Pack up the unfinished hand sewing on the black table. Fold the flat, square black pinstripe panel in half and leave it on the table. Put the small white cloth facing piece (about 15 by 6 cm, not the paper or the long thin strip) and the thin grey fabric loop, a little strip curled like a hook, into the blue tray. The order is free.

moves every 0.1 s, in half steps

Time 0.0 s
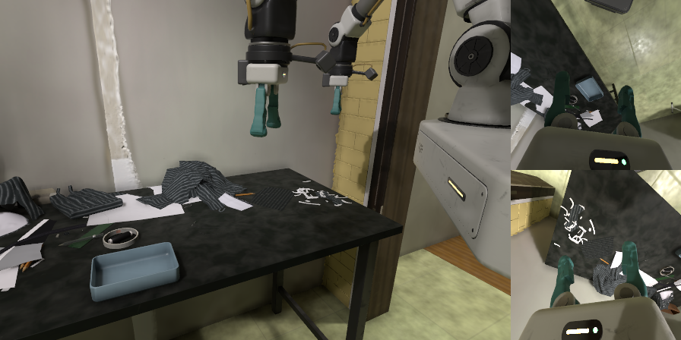C518 R554525465500600500469500405072e583430405 L501521367500600500469500405072e545430315

R500498497 L500498497
R495504497501502502500 L498498489
R483514499503504503495 L495498475
R466530500504506505500 L488498455
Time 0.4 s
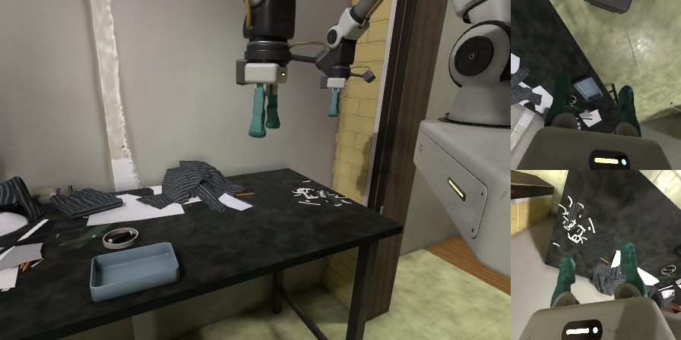C518 R552527465499600501467500406067e582431406 L500521364500600500469500405072e545430314

R447548503504510507495 L479498433
R430560505506514510500 L474500414
R421570507508516512496 L471500401
R419572507508516512500 L469498400
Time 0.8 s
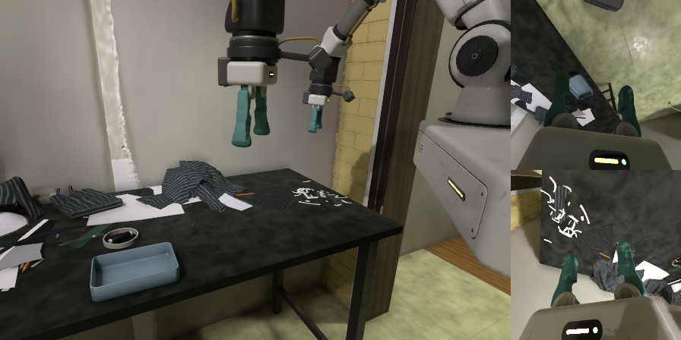C518 R538539467493600505459501409058e576436413 L494521348500600500469500405072e546428308

R417574505509516513495 L468498396
R417572505509516513500 L471498401
R417572505509516513496 L473500407
R416572506509516513500 L479498426
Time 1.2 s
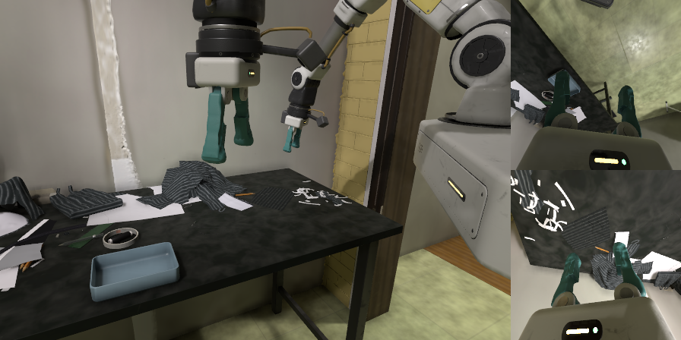C518 R522554469486599510449502414049e566446419 L488521330500600500469500405072e548426302

R416574506509516513495 L486498446
R416574506509516513500 L491498468
R419574507509516513494
R417574508507518515500
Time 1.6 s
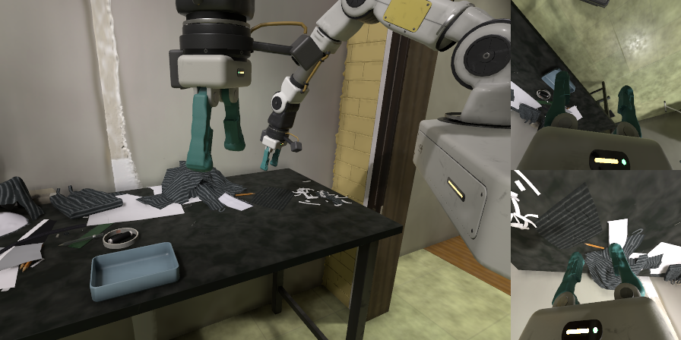C518 R505570470480596517440502420038e554460422 L486521324500600500469500405072e548426300

R419572507509520516500
R423570506510518515500
R430568505509512511500
R436566505505508506500
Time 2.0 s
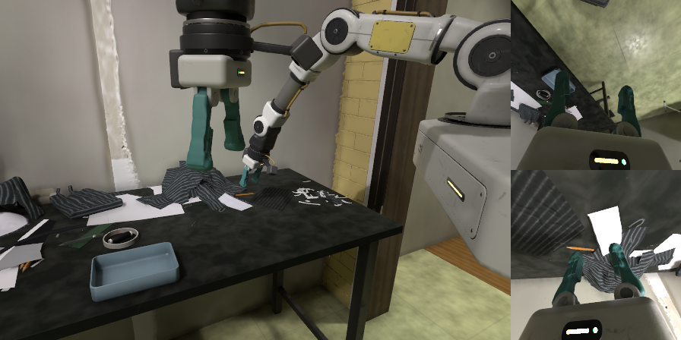C518 R490584472475594524431500427038e544477421 L486521324500600500469500405072e548426300

R443566504503504503497
R454556502
R467542499
R482524500
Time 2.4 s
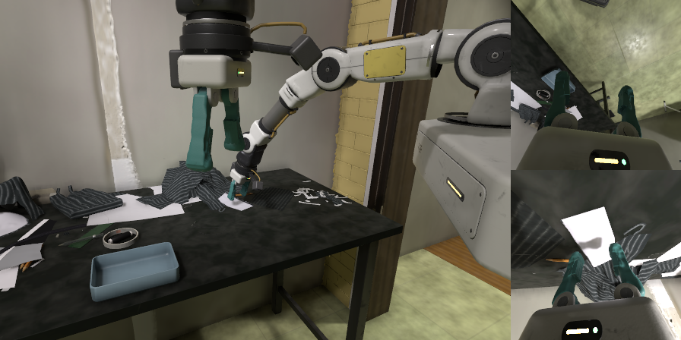C518 R482595473475594525431500428038e541495419 L486521325500600500469500405072e548426300

R493510498501500502497
R499500498501498502497
hold
hold
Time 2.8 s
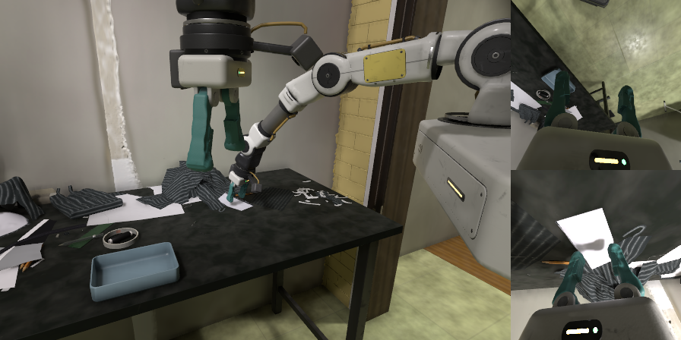C518 R481596473474593525431500427035e541498419 L486521324500600500469500405072e548426300

hold
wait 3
R503494497 L502498496
L503498495
hold
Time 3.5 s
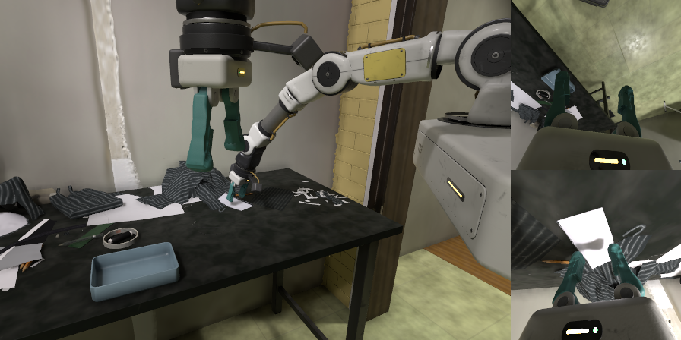C518 R481595473474593525431500427035e541497419 L487521324500600500469500405072e548426300

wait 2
R502498499
R502502499
R502506499
R502508499
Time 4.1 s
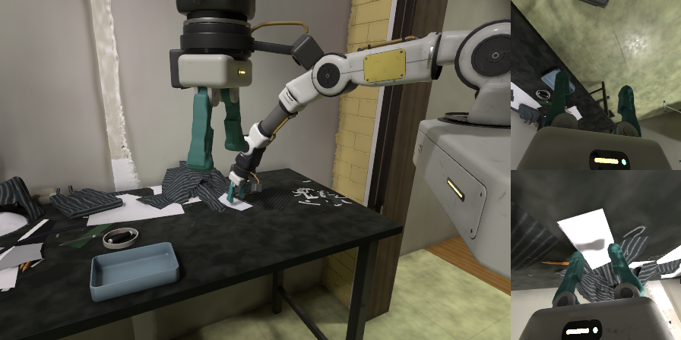C518 R481596473474593525431500427035e541498419 L487521324500600500469500405072e548426300

R502508499
R503508497
R503508497
R502508499
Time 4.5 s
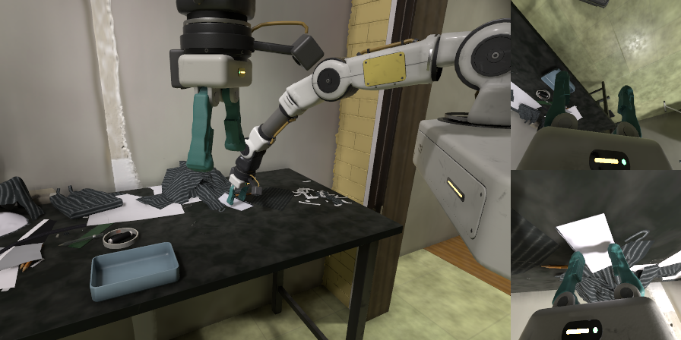C518 R481598473474593525431500427035e541501418 L487521324500600500469500405072e548426300

R502508499
R502506499
R502508496
R502498499
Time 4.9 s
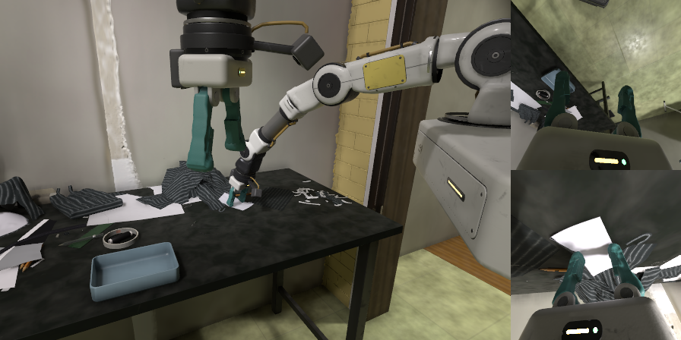C518 R481599473474593525431500427035e541503418 L487521324500600500469500405072e548426300

R503496497
R502498499
hold
hold
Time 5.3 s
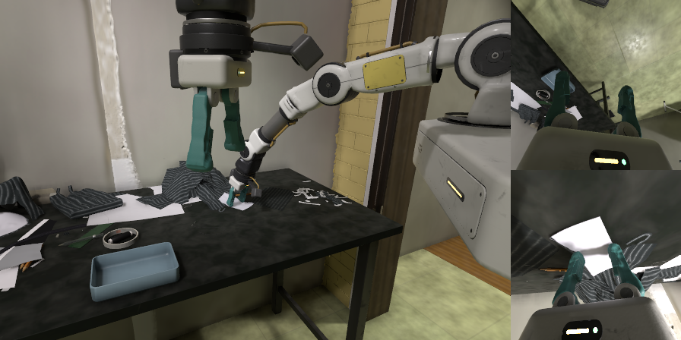C518 R481599473474593525431500427035e541503418 L487521324500600500469500405072e548426300

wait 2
R502500499
R502502496500502500490
R503504497
R502504499500500500490
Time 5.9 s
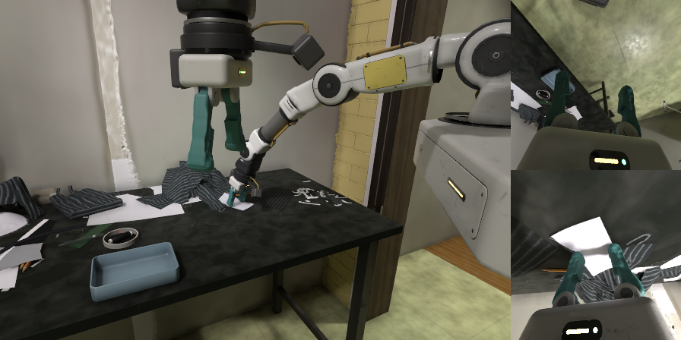C518 R481599473474593525431500428035e541503418 L487521324500600500469500405072e548426300

R502506499
hold
R503506497498500501490
R503506497498500501490
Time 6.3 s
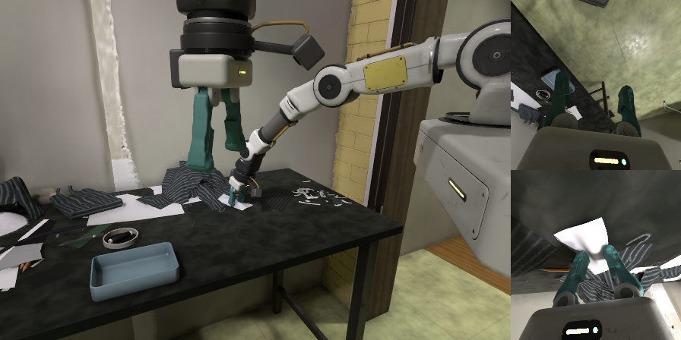C518 R481600473474593525431500428016e542504418 L487521324500600500469500405072e548426300

R503506497500500500492
R502506496499500498492
R502504496500500500495
hold
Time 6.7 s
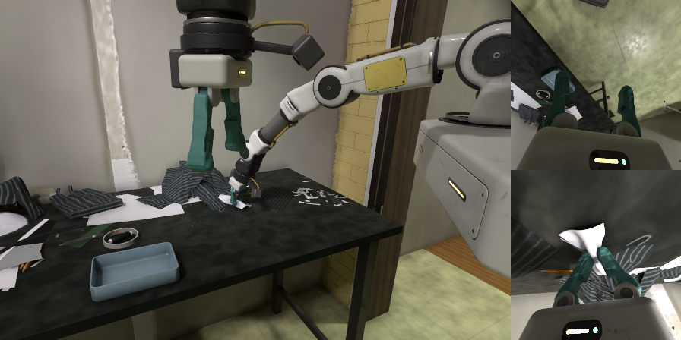C518 R481600473474593525431500428003e541504418 L487521324500600500469500405072e548426300

hold
R502500499
R502488496
R502470496
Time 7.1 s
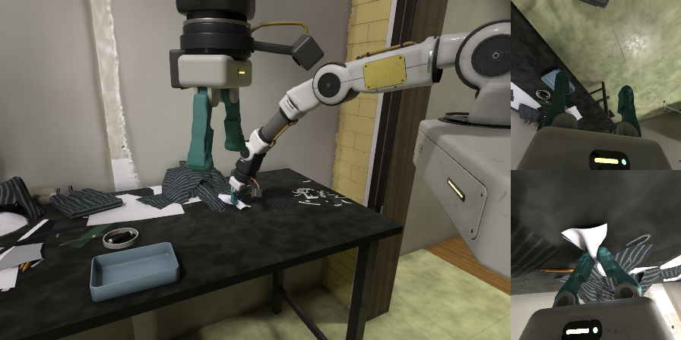C518 R481599473474593525431500428002e541503418 L487521324500600500469500405072e548426300

R500444497
R502426499
R502432499
R502448499499500498500
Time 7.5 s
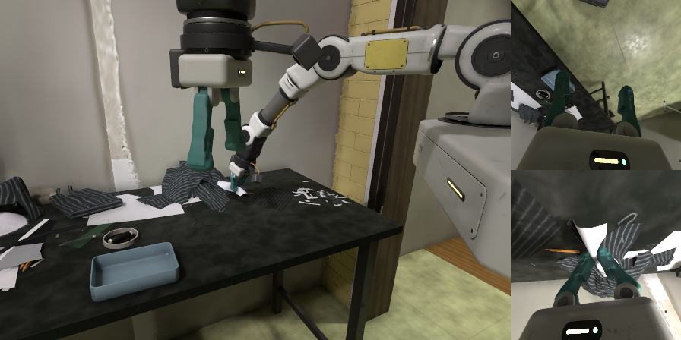C518 R481587472474593525431500428002e540490419 L487521324500600500469500405072e548426300

R502474499
R502488499
hold
hold
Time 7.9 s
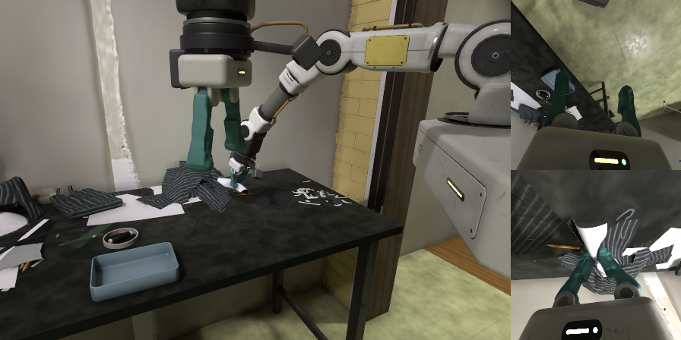C518 R481585473474593525431500428002e540487419 L487521324500600500469500405072e548426300

hold
hold
hold
R494496484501494502500
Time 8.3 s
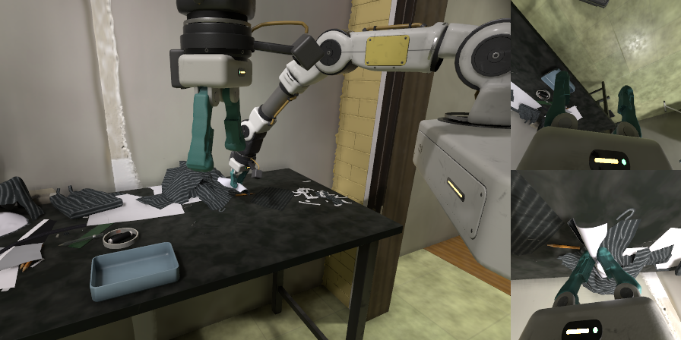C518 R481585472474593525431500428002e540487419 L487521324500600500469500405072e548426300

R487496466501488502500
R475494440501478502500
R466496418501470502500
R458494402501464502500
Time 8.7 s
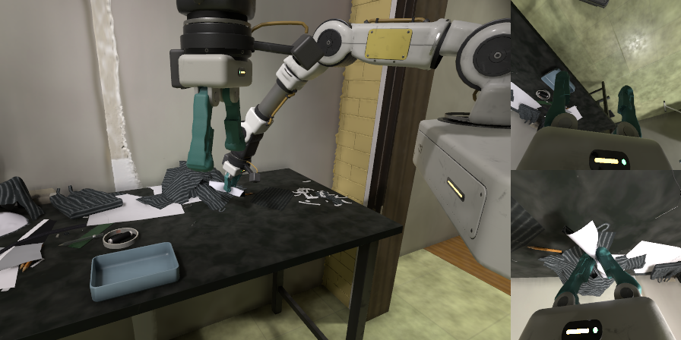C518 R476585460469593521444500417002e539483416 L487521324500600500469500405072e548426300

R457494395500462503500
R454492392500460503500
R453494390501460504500
R453494390503460503500
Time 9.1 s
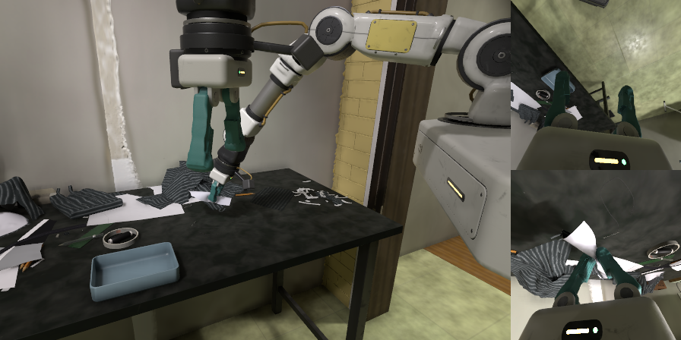C518 R466584439463592513468500405002e536479410 L487521324500600500469500405072e548426300

R454494392503460503500
R454494392501460502500
R456494390500460503500
R457494392500460503500
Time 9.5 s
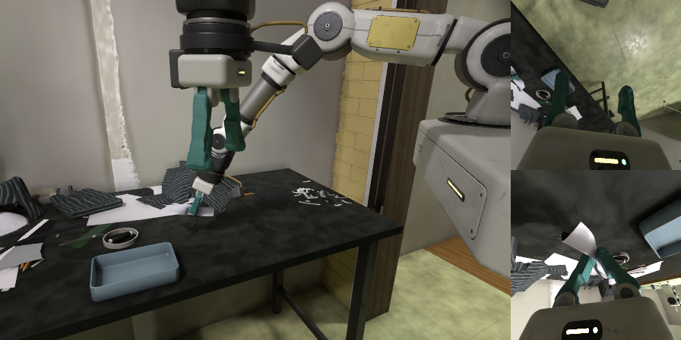C518 R457583418460591503495501400002e532479404 L487521324500600500469500405072e548426300

R456494393501460504500
R456494393503460503500
R456494393503460503500
R457494392501458504500
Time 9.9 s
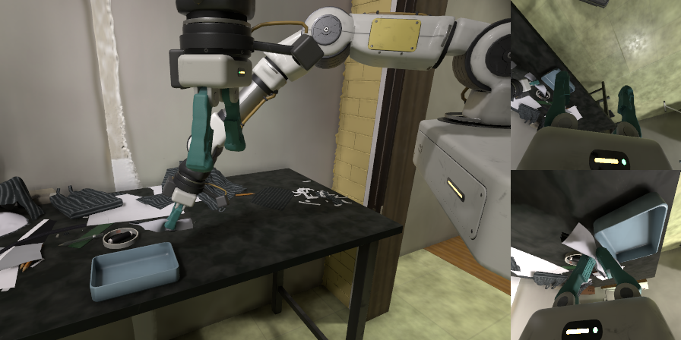C518 R448582397459591493522503403002e529483397 L487521324500600500469500405072e548426300

R459498398501458504500
R467512415500466503500
R475528437501476502500
R485548461
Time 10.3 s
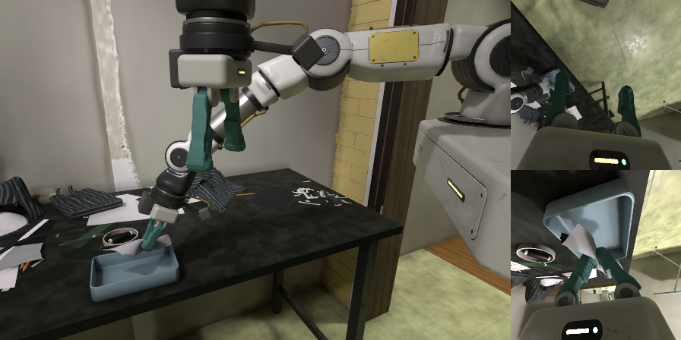C518 R441586381460590485542504409002e527493391 L487521324500600500469500405072e548426300

R493560480
R499558493
R502544499
R503524500
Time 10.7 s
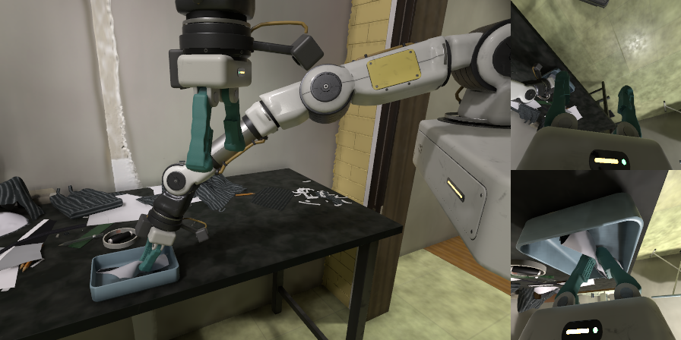C518 R440596379460590485542504410002e528507386 L487521324500600500469500405072e548426300

R503508500
R503500500
hold
hold
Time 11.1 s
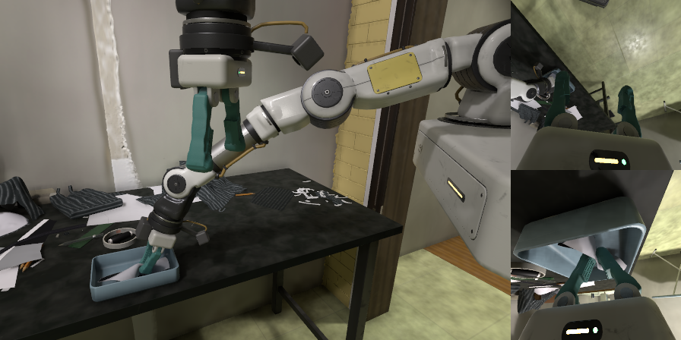C518 R440597379459590485542504409002e529510385 L487521324500600500469500405072e548426300

hold
hold
R504496502
hold
R504498502
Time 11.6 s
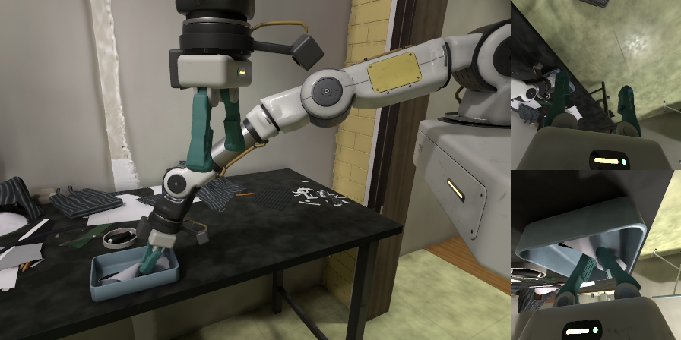C518 R440597380459590485542504409002e529509386 L487521324500600500469500405072e548426300

hold
R504498499
hold
R503496500500498500526
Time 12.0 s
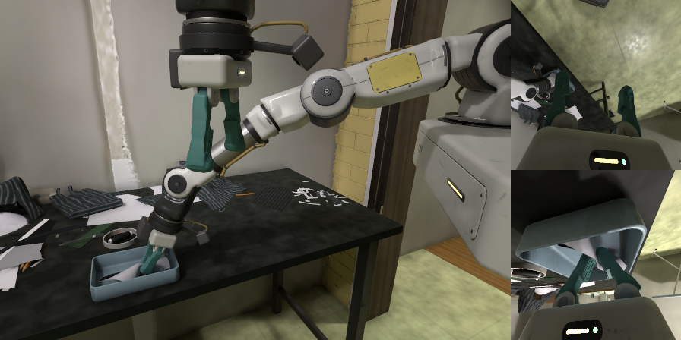C518 R440597379459590485542504409002e529509386 L487521324500600500469500405072e548426300

hold
hold
hold
hold
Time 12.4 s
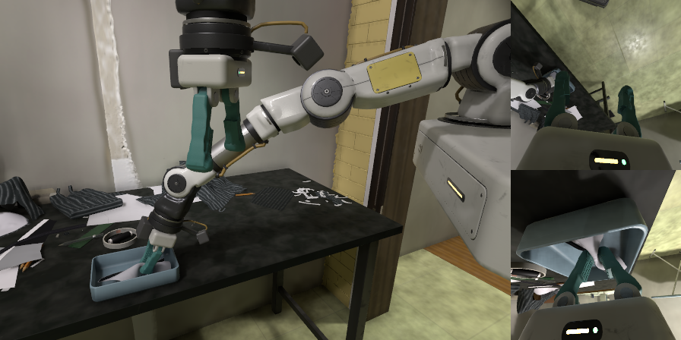C518 R440597380460590485543504410016e529509386 L487521324500600500469500405072e548426300

hold
hold
hold
R504480499
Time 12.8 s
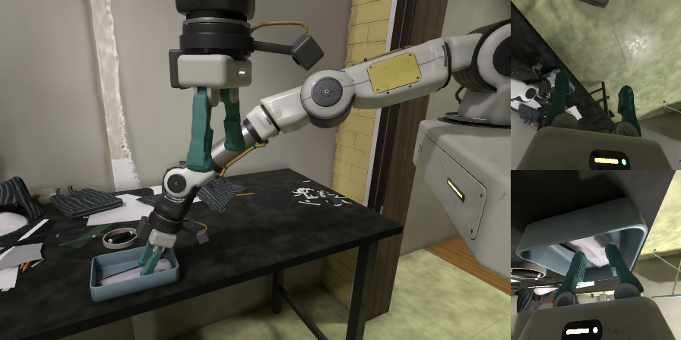C518 R440597379460590485543504410028e529509386 L487521324500600500469500405072e548426300

R504460502
R508432512
R515418527500504500500
R528434557499516498500
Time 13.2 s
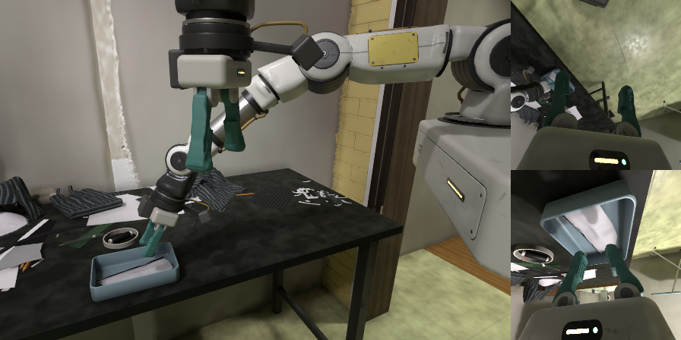C518 R442584383459590486541504409028e527494391 L487521324500600500469500405072e548426300

R543466590497528497500
R550492610498534494500
R550500613498534494500
R549502616499534496500
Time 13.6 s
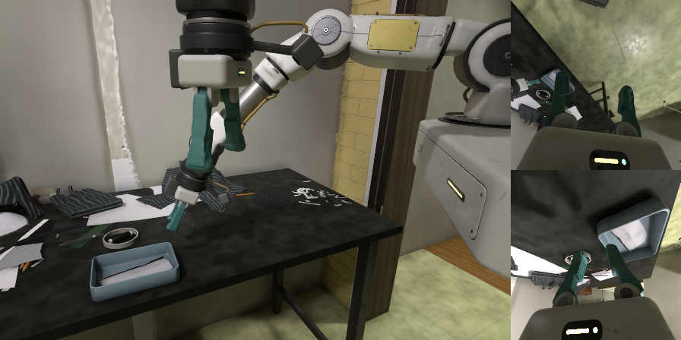C518 R451582404459591493520502402028e530483400 L487521324500600500469500405072e548426300

R550504613499532496500
R550502613499532496500
R551502612499532496503
R551502614499532496503
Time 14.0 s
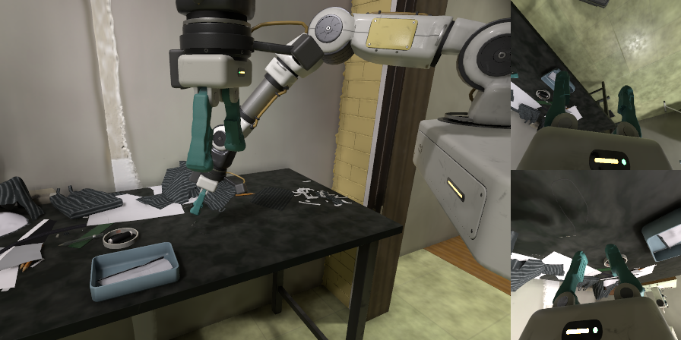C518 R460583426461592501498501400028e535481409 L487521324500600500469500405072e548426300

R551504614499534496500
R550508610499536496500
R548512604499536496500
R543522593499524498500
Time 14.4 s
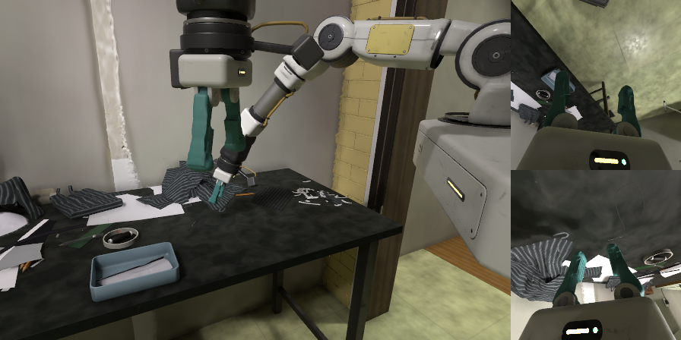C518 R470585448465593509475500403031e539482416 L487521324500600500469500405072e548426300

R536530582499512498500
R528532560
R520528541
R509514516
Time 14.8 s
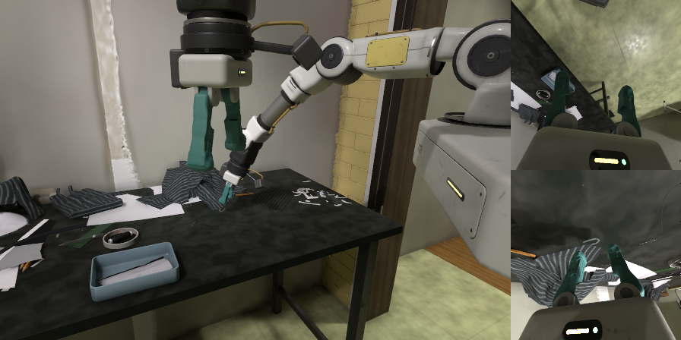C518 R475592459466593509472499404031e543491422 L487521324500600500469500405072e548426300

R504504502
hold
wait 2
R502498499
R500500500
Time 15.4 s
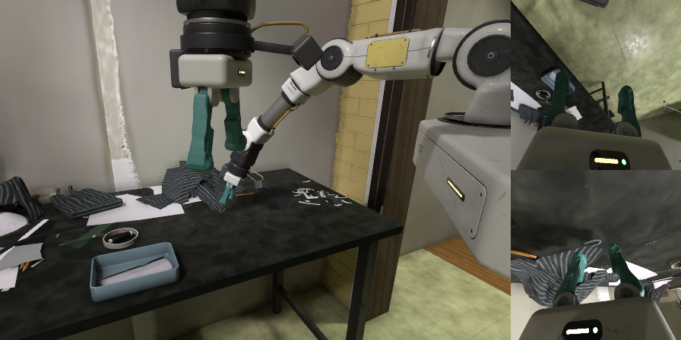C518 R475592459465593509472499404031e543492422 L487521324500600500469500405072e548426300

R496510501501498502500
R490522503
R488530505500498500500
R490530503500498500500
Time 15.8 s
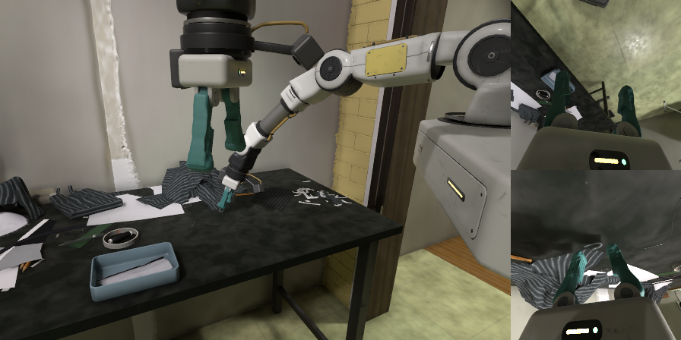C518 R473596460465593509473499404031e543499421 L487521324500600500469500405072e548426300

R496526501
R500520500501500502482
R502510499
R500508497500500500470
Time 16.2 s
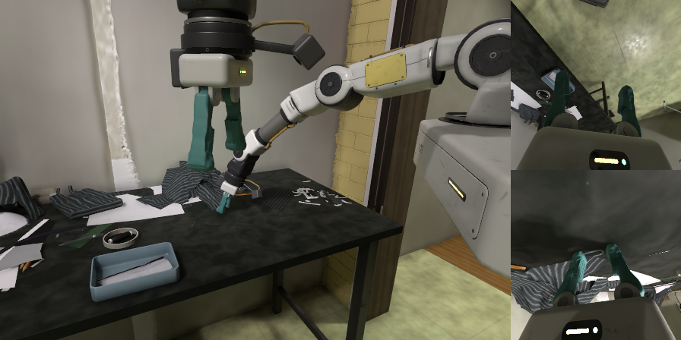C518 R472600461465593509474500403031e543506420 L487521324500600500469500405072e548426300

hold
hold
hold
R500502494
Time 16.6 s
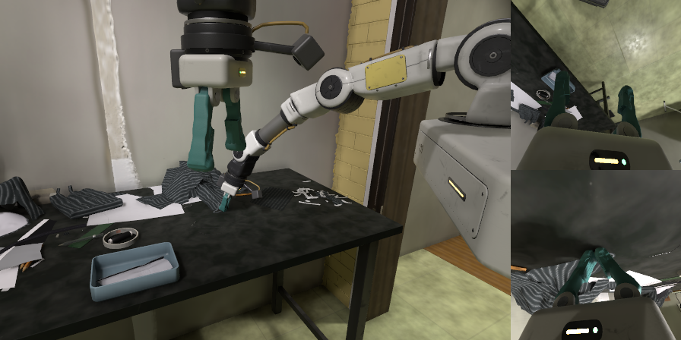C518 R472600461465593509474500403000e543507419 L487521324500600500469500405072e548426300

R500490494
R500476494
R500450497
R503430497
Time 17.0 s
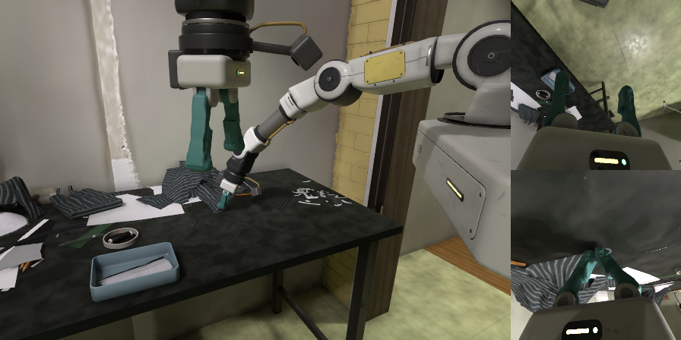C518 R472597460465593509474500403000e543501420 L486521324500600500469500405072e548426300

R504420499
R504424499
R502438499
R502456499
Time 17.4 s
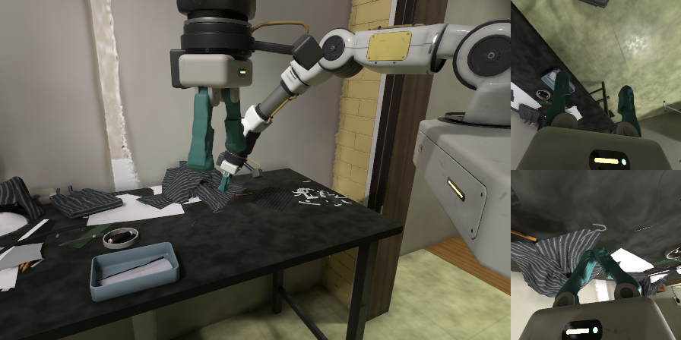C518 R472583460465593509474500403000e543486422 L487521324500600500469500405072e548426300

R502476499
hold
hold
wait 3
R499498496
